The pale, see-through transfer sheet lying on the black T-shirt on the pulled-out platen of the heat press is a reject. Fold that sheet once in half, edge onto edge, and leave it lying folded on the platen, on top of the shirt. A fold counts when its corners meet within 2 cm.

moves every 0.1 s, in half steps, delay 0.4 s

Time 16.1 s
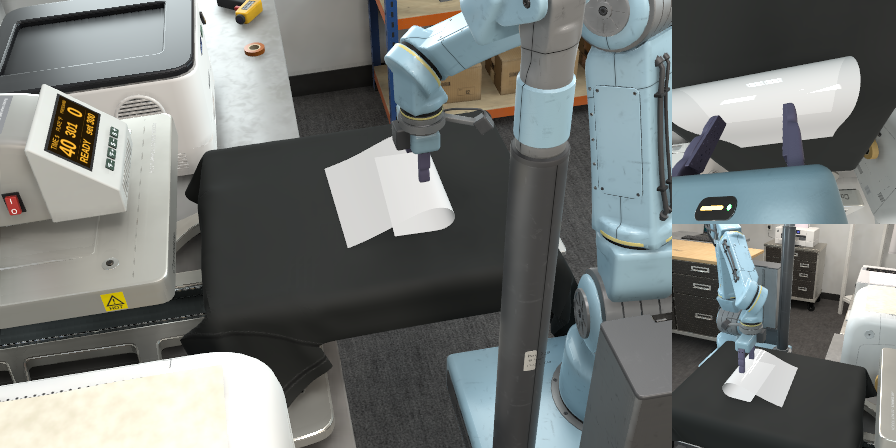C540 R520697508500600500517500401072e572604462

hold
R500500500
hold
hold
R521508503
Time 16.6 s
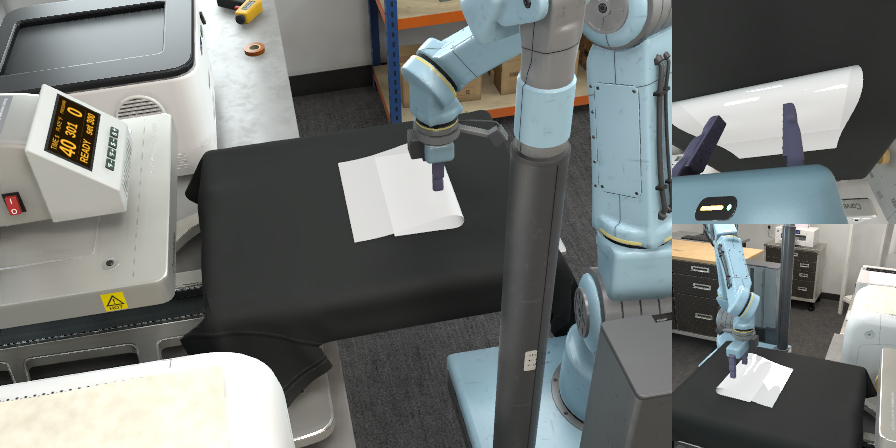C540 R525702509500600500511500401072e573604464

R540518504
R545520505
R534520506
R524520504
R511522501
R502522500
R500520500
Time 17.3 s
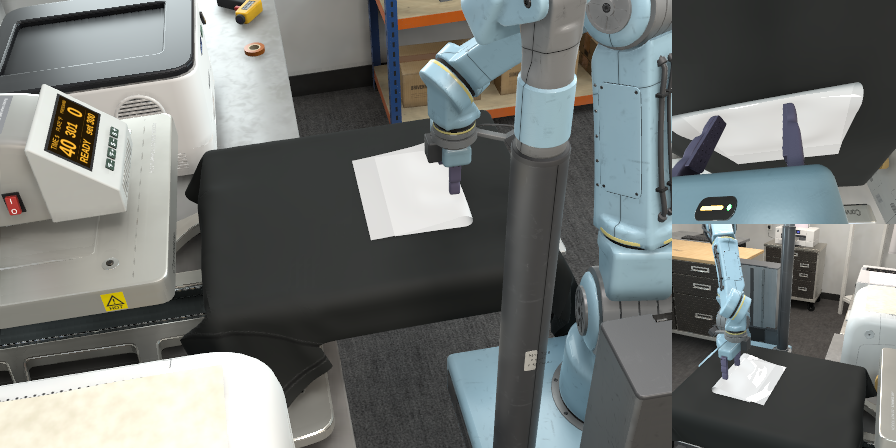C540 R532706510500600500511500401072e574604463

R500520500500500500500
hold
hold
hold
hold
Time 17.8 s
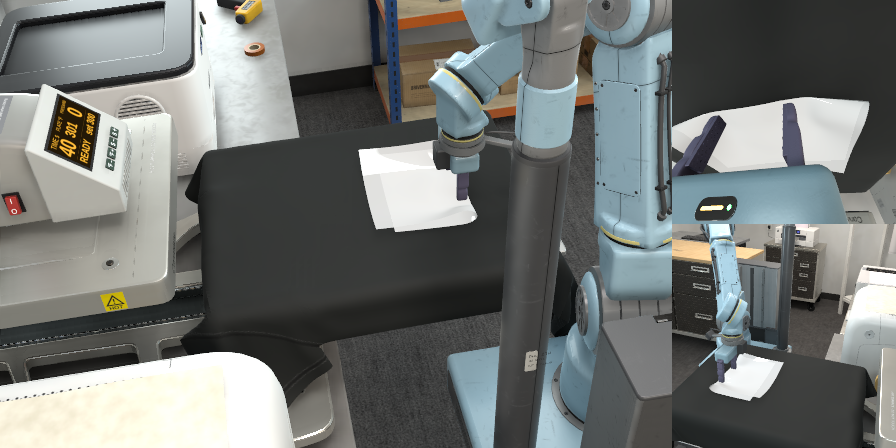C540 R534709510500600501511501401072e575604464

hold
R502512500521500501500
R502506500540500504464
R500506500532500504500
hold
R500508502502500500500
hold
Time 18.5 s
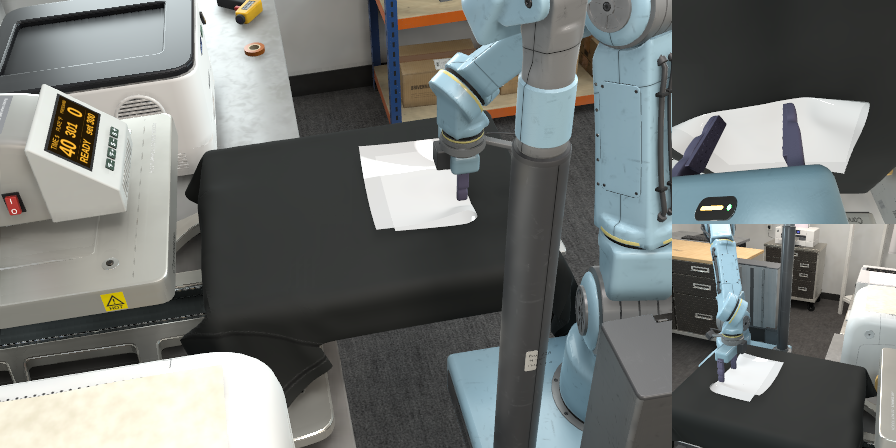C540 R534709510499600506511506401072e574603461

hold
R500510502498500499500
R502512501479500497500
R502512500460500496512
R501510489462500495500
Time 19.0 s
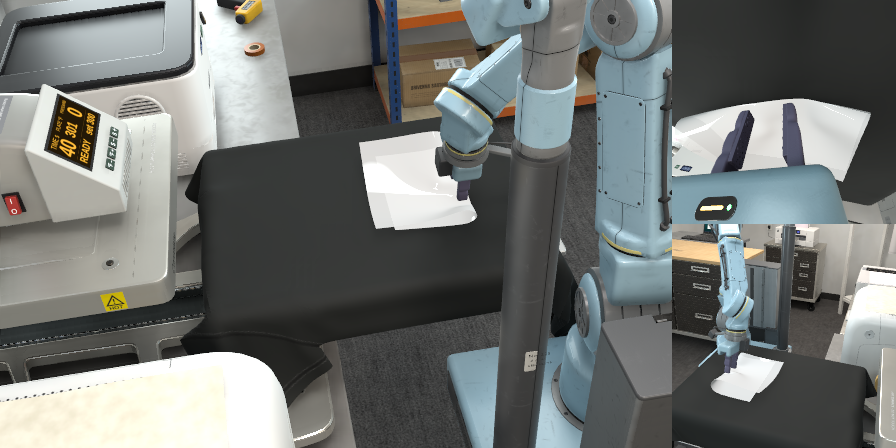C540 R534708510498598521511521403036e573602455

R502506477476500496521
R504506468487500499500
R505508470494500500518
R505508472
R503508470
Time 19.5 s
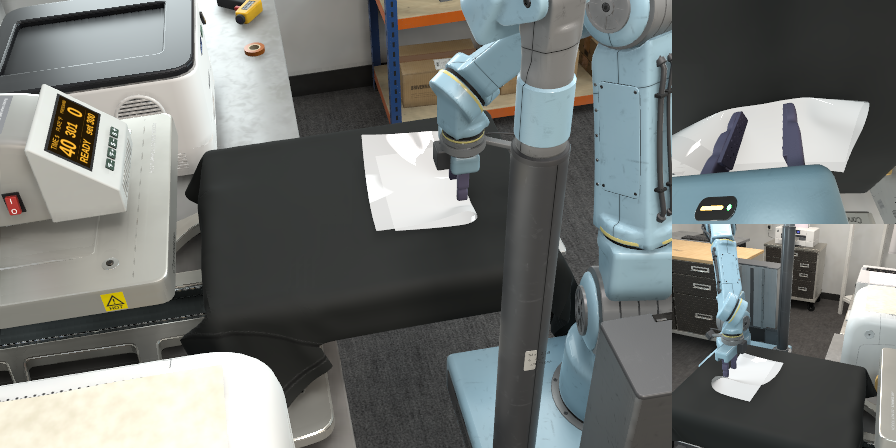C540 R534709510500600500511500401047e575604463

R502510483498500500500
hold
R500498494483500496500
R500486500466502494486
R499488511464502495500e515518573
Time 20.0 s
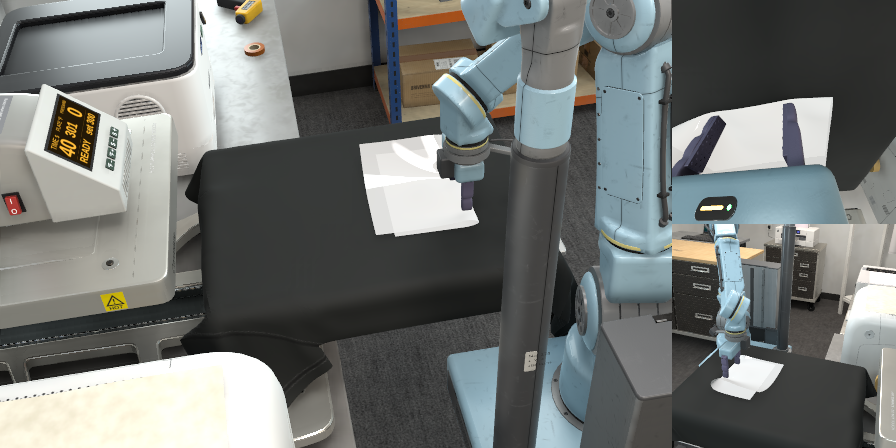C540 R535708503500600498512498401072e574603458

R498498525470500497471
R498508532
R496516534489500499461
R496518532
R497518528493500498463
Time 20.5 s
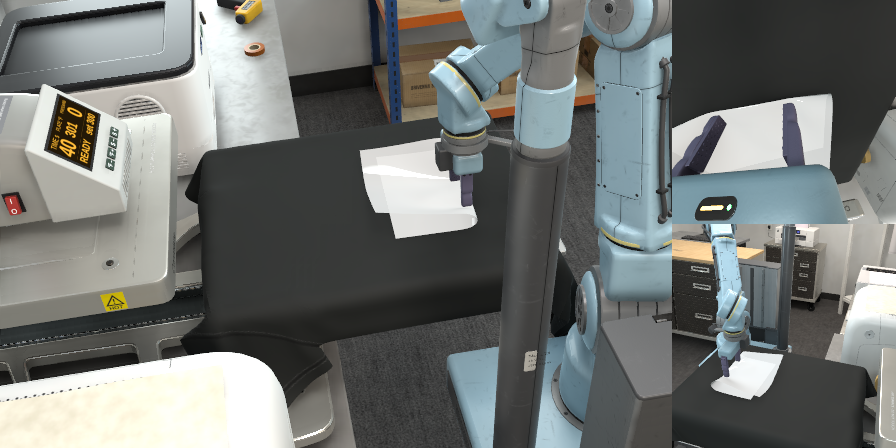C540 R535706503502599484511484402070e576604463

R498518525
R496516526496500499471
R495514528506500500500
R497514528519500501500
R498512515530500503500
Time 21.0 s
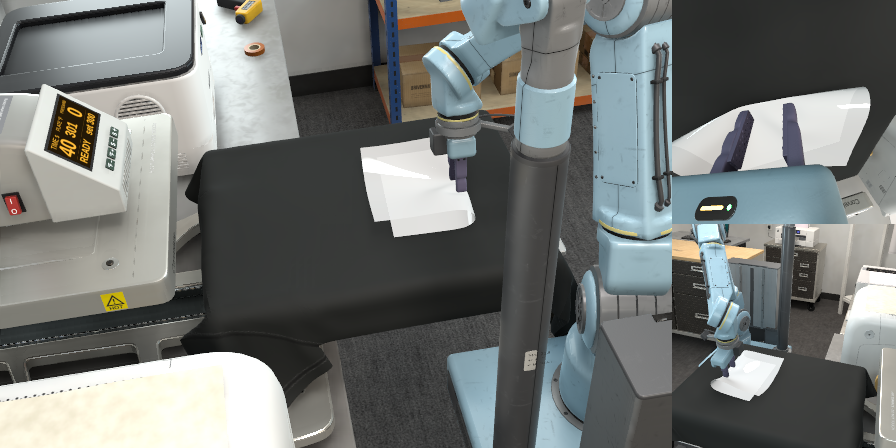C540 R534707513503598479511478403021e577609477

R498512509532500504540
R499512504524500504540
R499510504509500502540
R499510504502500500540
R499510504500500500540
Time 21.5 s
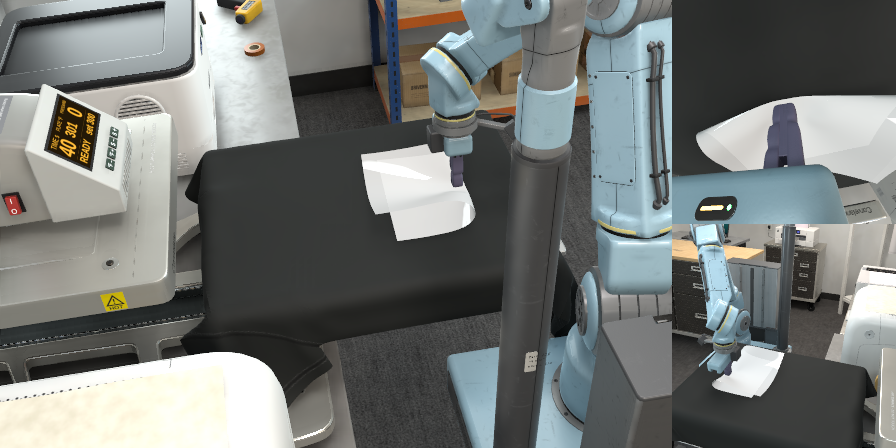C540 R533709519502600490511490401000e576608476

R499510504500500500540
R499510504500500500531
hold
hold
hold
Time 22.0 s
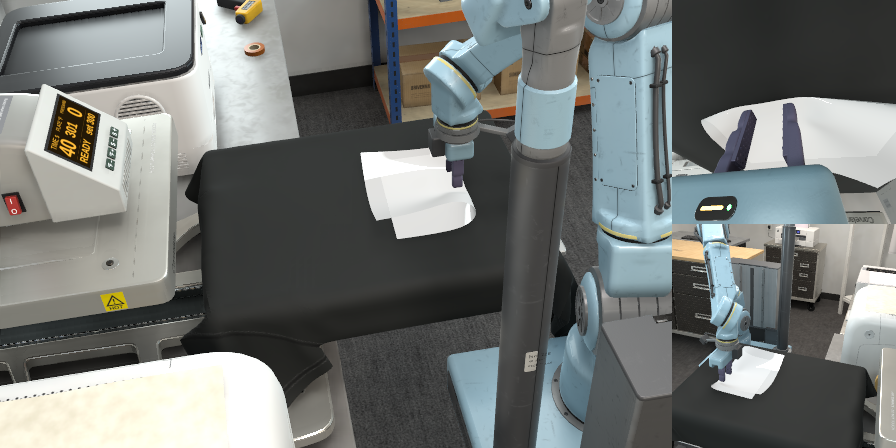C540 R533709519500600501512501401041e575607471

R499510504504500501500
R501508504523500502500
R501506504538502505465
R499506504530502505500
R499508504513500501500
hold
